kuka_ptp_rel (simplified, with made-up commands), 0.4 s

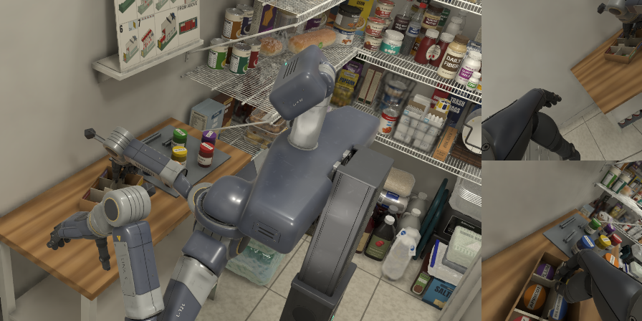R joints -51 63 61 58 -83 -83 84, 598 -77 65, 15 10 -98, 22 -97 -6, 0, tips 14 38 124, 23 50 125, 6 52 124, -10 43 56, -22 42 51. L joints -90 -60 136 131 75 -109 18, 330 343 241, 0 0 -100, -100 0 0, 96, tips 15 12 123, 21 -106 124, 4 -106 125, -13 -107 122, -28 -104 102. Torso joints 592. Base. Camera -226 932 1070, 32 -77 -56, -85 -49 18

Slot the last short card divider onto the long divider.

R: PTP_REL {A1 -0.17, A2 0.06, A3 -0.09, A4 0.44, A5 0.03, A6 -0.25, A7 -0.31}
R: SET_thumb({thumb_x -1.7, thumb_y -6.8, thumb_z 2.7})
R: SET_index({index_x 0.7, index_y 4.4, index_z 2.6})
R: SET_middle({middle_x -0.4, middle_y 4.5, middle_z 1.6})
L: PTP_REL {A1 0.01, A2 -0.02, A3 0.04, A4 0.03, A5 0.05, A6 -0.02, A7 0.03}
